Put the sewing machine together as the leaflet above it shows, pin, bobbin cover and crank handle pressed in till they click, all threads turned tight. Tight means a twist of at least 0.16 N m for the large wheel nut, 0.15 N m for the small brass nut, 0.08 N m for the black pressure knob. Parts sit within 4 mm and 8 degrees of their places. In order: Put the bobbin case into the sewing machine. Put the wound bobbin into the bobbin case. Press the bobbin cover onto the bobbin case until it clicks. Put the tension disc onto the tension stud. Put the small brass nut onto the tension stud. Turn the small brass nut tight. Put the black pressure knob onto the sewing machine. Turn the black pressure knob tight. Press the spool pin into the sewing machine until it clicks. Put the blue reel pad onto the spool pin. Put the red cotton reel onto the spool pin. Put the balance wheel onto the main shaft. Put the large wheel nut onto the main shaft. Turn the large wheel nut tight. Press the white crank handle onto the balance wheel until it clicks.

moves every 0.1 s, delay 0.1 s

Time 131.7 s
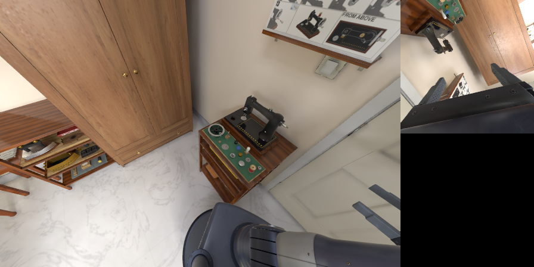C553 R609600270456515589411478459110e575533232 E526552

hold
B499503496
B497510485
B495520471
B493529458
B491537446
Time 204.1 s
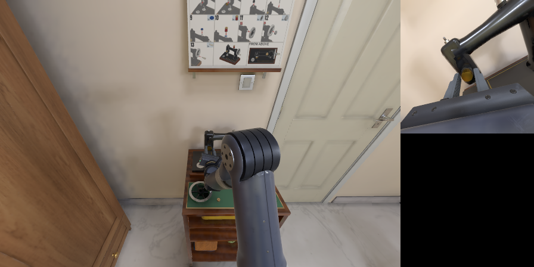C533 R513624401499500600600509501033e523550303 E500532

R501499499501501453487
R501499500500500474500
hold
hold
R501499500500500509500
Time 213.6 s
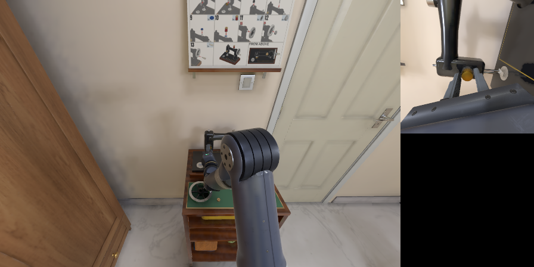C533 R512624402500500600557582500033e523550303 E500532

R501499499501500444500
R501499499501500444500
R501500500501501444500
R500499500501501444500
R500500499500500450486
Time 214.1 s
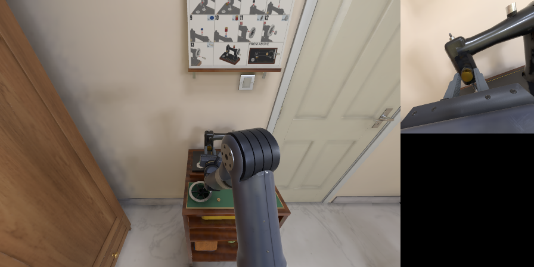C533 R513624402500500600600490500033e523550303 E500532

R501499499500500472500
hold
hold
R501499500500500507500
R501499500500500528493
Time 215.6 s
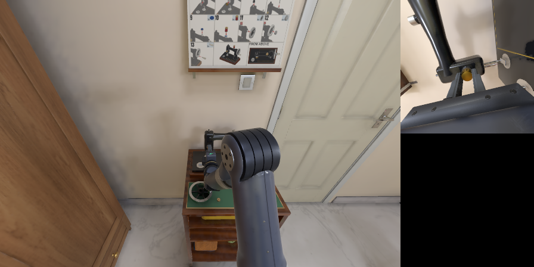C533 R513624402500500600484599500024e523550303 E500532

R501499500500500557500
R501499500499500556500
R501499500499500556500
R501499500500500557500
R501499500500500550500
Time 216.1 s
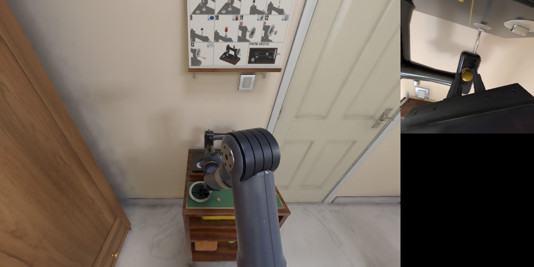C533 R513624402500500600406533500024e523550303 E500532

R501499500500500528500
R501499500500500509500
hold
hold
R501499500500500500510
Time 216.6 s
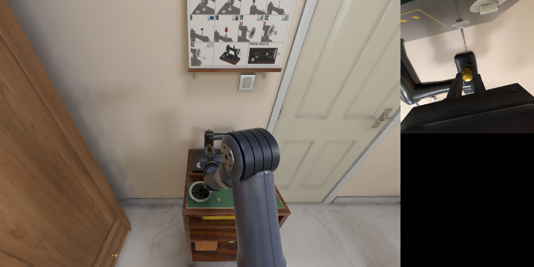C533 R513624402500500600400509500024e523550303 E500532

R501499500500500500509
hold
hold
R500500499500500493500
R500500499501500474500
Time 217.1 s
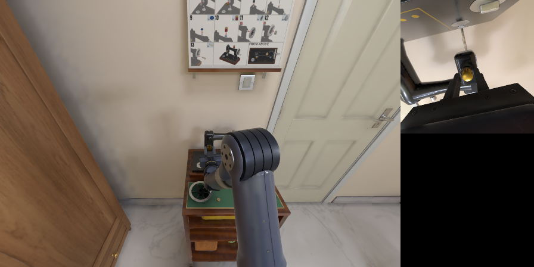C533 R513624402500500600401513500033e523550303 E500532

R500500499501500458500
R501500499500500450500
R501499499500500449500
R501499499501500448500
R501499499501500449500
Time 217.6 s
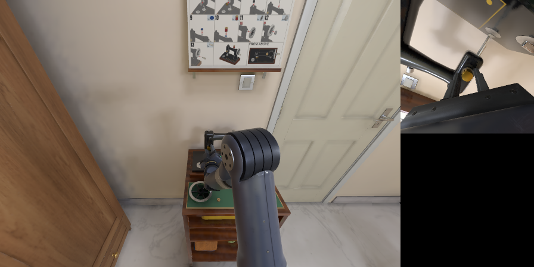C533 R513624402500500600448585500033e523550303 E500532

R501499499501500449500
R500499500501500449500
R500500500501500449500
R500500499501500449500
R501499499501501450500
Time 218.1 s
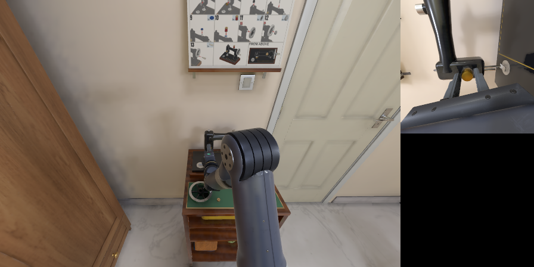C533 R512624402500500600540592501033e523550303 E500532

R501499499500501455486
R501499500500500474500
R501499499500500492500
R501499500500500499500
R501499500500500506500
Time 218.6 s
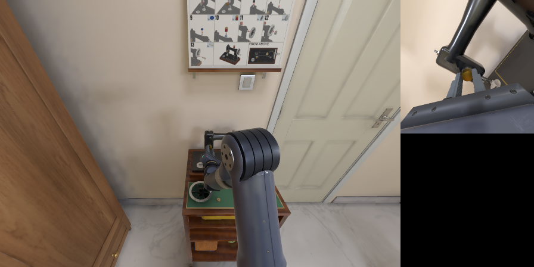C533 R513624402500500600574567500024e523550303 E500532

R501499500500500526493
R501499500500500544504
R501499500500500551500
R501499500499500550500
R501499500499500551500
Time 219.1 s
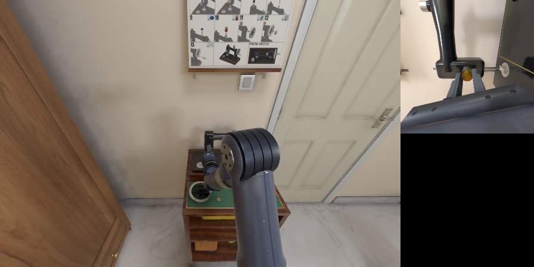C533 R513624402500500600510599500024e523550303 E500532

R501499500500500552500
R501499500500500552500
R501499500500500552500
R501499500500500551500
R501499500500500552500
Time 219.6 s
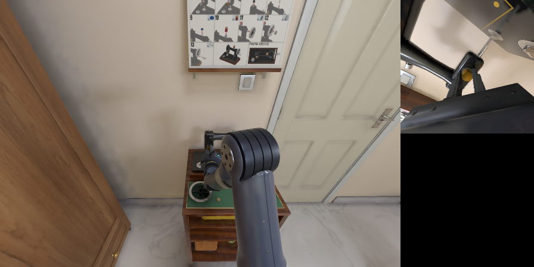C533 R513624402500500600424564500024e523550303 E500532

R501499500499500551500
R501499500499500545500
R501499500500500526500
hold
hold
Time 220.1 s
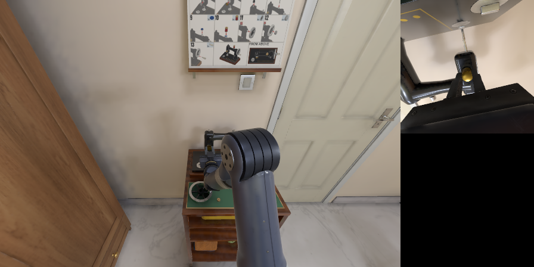C533 R513624402500500600400509500024e523550303 E500532

R501499500500500500510
R501499500500500500509
hold
hold
hold
R500500499501500484500
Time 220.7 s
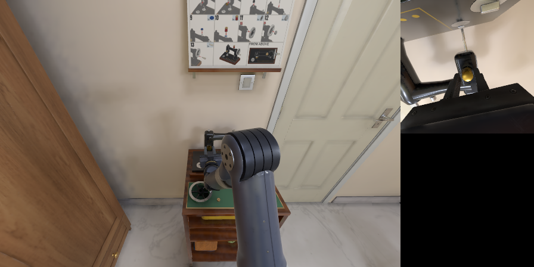C533 R513624402500500600400509500033e523550303 E500532

R500500499501500462500
R500499499501500450500
R501499499501500447500
R501499499500500447500
R501500499500500446500
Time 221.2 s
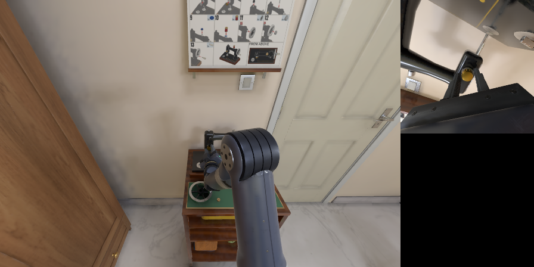C533 R513624402500500600443582500033e523550303 E500532

R501499499501500447500
R501499500501500446500
R500499500501500446500
R500499499501500446500
R500500499501500446500
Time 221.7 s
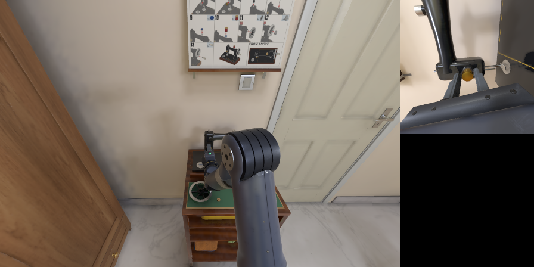C533 R513624402500500600540592500033e523550303 E500532

R501500499501500447500
R501499500501501447500
R501499500501501447486
R500499499500500463500
R501499499500500483500
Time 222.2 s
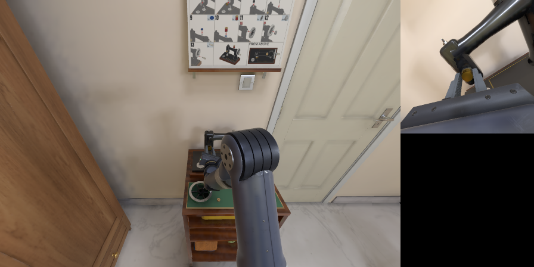C533 R513624402500500600597525500024e523550303 E500532

hold
R501499499500500501500
R501499499500500516494
R501499499500500536500
R501499499500500548500
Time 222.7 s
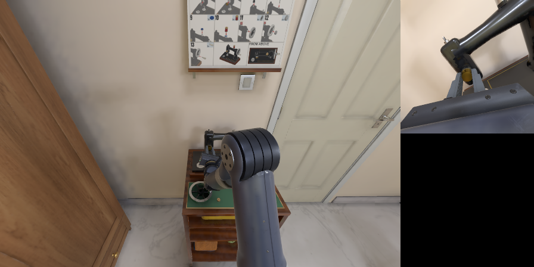C533 R513624402500500600589546500023e523550303 E500532

R501499499500500551500
R501499499499500552500
R501499499499499551500
R501499499500500550500
R501499499500500551500
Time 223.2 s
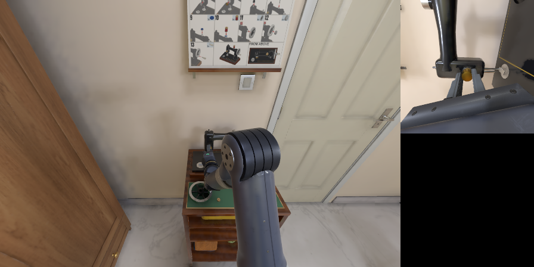C533 R513624402500500600514599500023e523550303 E500532

R501499499499500552500
R501499499499500552500
R501499499499500551500
R501499499500500551500
R501499499500500537500
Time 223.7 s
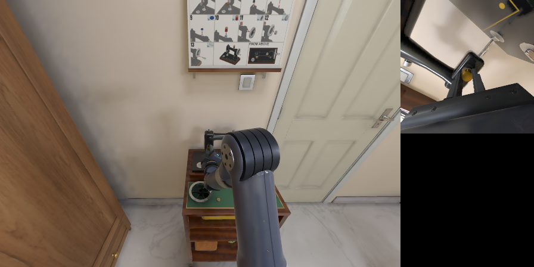C533 R513624402500500600427569500024e523550303 E500532

R501499499500500516500
R501499499500500505500
hold
R501499499500500501511
hold
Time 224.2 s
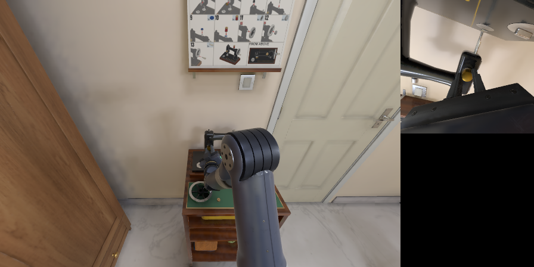C533 R513624402500500600418558500025e523550303 E500532

hold
hold
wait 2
R501500486
R502500473499500498497
R504501474492496488500
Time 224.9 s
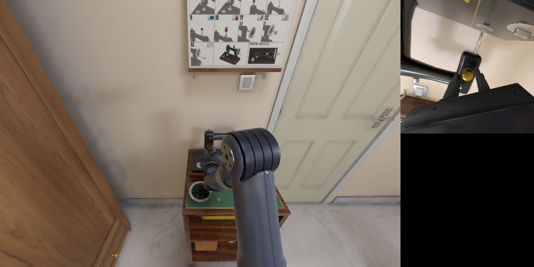C533 R513624398500500600418557500035e523548300 E500532

R506503480485492478500
R510507481482489473500
R513510479480487471500
R514511482481486469500
R513512486484486468500
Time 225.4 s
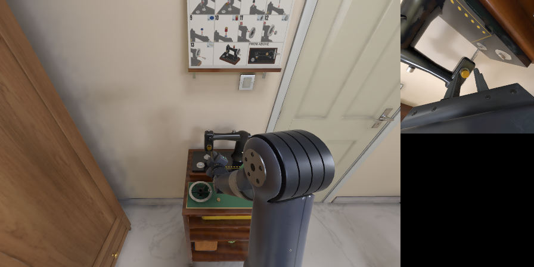C533 R517628387489532594453582467032e532539282 E500532

R512512490485486468500
R510510492486485469500
R507506494490488477500
R504503497494492487500
R503503498495494491500
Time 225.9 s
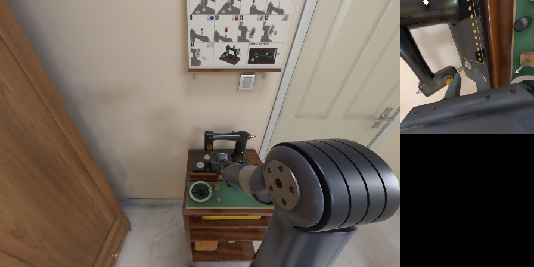C533 R522633382491558581508581442032e534538276 E500532

R503503498496494491500
R504503497496494491500
R504503497496494491500
R505505496493490487500
R508508494488483480500
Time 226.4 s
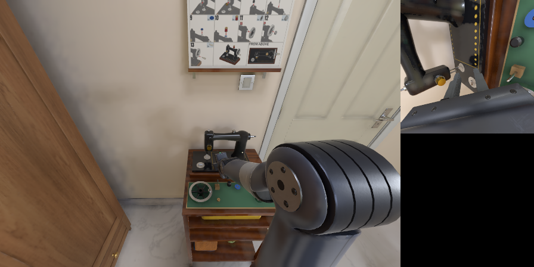C533 R524635381493567574530572438032e534538276 E500532

R510510492486477477500
R512511491485475477500
R512511491484473478500
R512511491484472480500
R512511491483470482500
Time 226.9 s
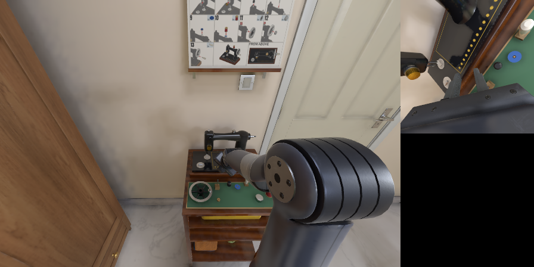C533 R529640377497587550579533448032e535539280 E500532

R512510491483469484500
R510510491483468487500
R509509491483467489500
R507507493483468492500
R506505494484470495500
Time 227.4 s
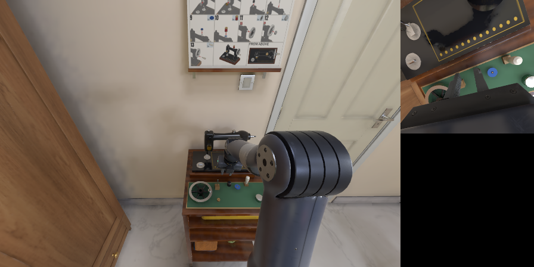C533 R535646372499598518600501499032e536542291 E500532

R506507494487476497500
R508510493491483498500
R508514494495491499500
R507516496
R505514498
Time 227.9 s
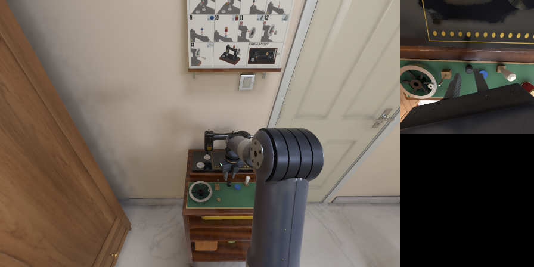C533 R538652369500600500595500532032e537546298 E500532

hold
R500501499
hold
hold
hold
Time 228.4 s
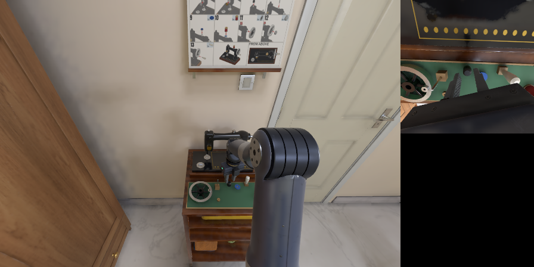C533 R539655368500600500595500532032e537546299 E500532

R500508499
R500516498
R500517498
R500513498
R500507499
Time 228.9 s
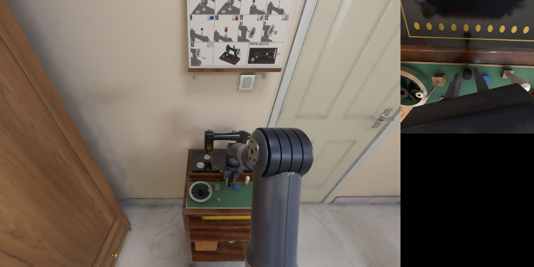C533 R539661368500600500595500532032e537548302 E500532

hold
hold
R501499500500500500482
hold
hold
R500500499
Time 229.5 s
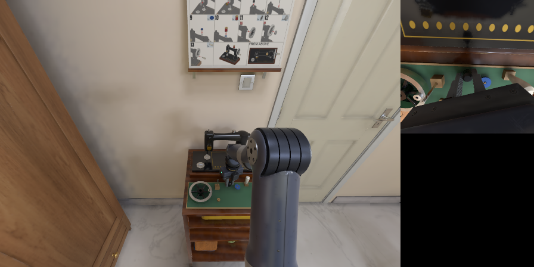C533 R539662368500600500595500532021e537548303 E500532

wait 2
R500499500500500500490
R500494500e500495501
R501488499e500488501
R501482499e500482500
R500477499e500479499
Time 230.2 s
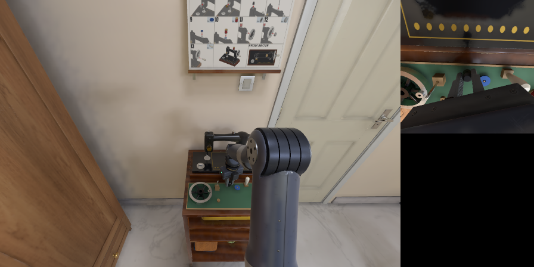C533 R539662368500600500595500532021e537547303 E500532

R500471500e500476497
R500475500e500478499
R501479499e500480500
R501480499e500480500
R500479499e500480500
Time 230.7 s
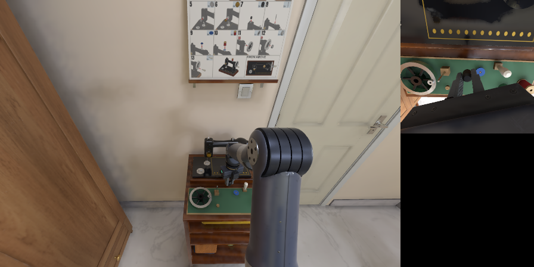C533 R539660368500600500595500532021e537547302 E500532

R500480499e500480501
R500480499e500479501
R501478499e500479500
R501478500e500479500
R500478500e500479500
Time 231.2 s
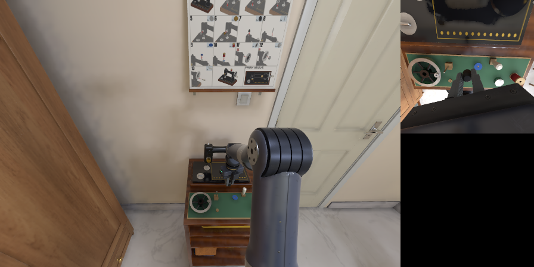C533 R539660368500600500595500532021e537547302 E500532

R500480499e500480501
R500479499e500479500
R501479499e500480501
R500481500e500480502
R500487500e500483504
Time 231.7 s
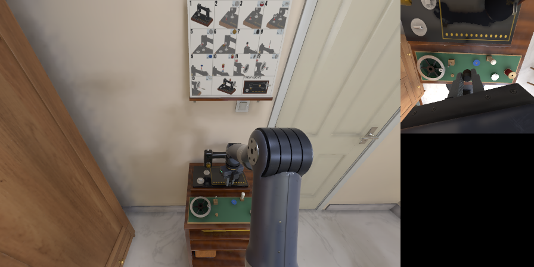C533 R539660368500600500595500532021e537547302 E500532

R500494499e500491503
hold
hold
hold
hold
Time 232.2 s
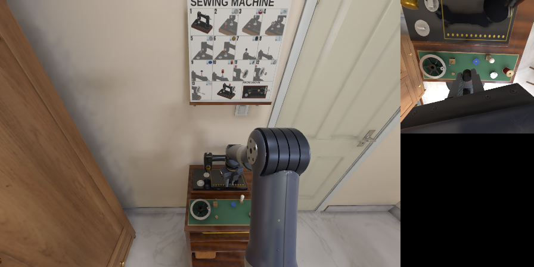C533 R539662368500600500595500532021e537548303 E500532

R494489506500502500500
R487479514500503500500
R480471519500504500500
R477466523500506501500
R474463527500508501500
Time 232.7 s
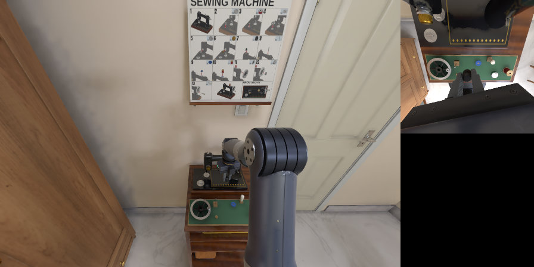C533 R532652375500600500596500527021e534548303 E500532

R473463531500508500500
R473466536500508500500
R475472540500507500500
R479480541
R483487541501499501500
